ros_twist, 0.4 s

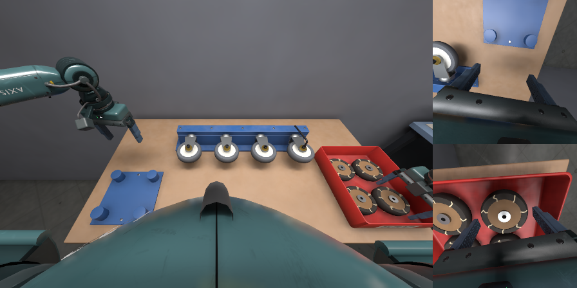R 284 -622 47, 1 1 -100, -99 -16 -1, 109. L 437 312 191, 0 -1 -100, 11 99 -1, 96. Base. Head 0 50. Camera 106 1 548, 64 0 -77, 0 -100 0

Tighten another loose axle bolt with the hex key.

right_twist: {linear: {x: 0.008, y: 0.044, z: 0.170}, angular: {x: 0.00, y: 0.00, z: 0.00}}
right_gripper: {position: 0.109}
left_twist: {linear: {x: 0.017, y: -0.234, z: -0.008}, angular: {x: -0.02, y: 0.03, z: -0.73}}
left_gripper: {position: 0.038}
cmd_vel: {linear: {x: 0.000, y: 0.000}, angular: {z: 0.000}}
head: {pan: 0.00, tilt: 0.00}
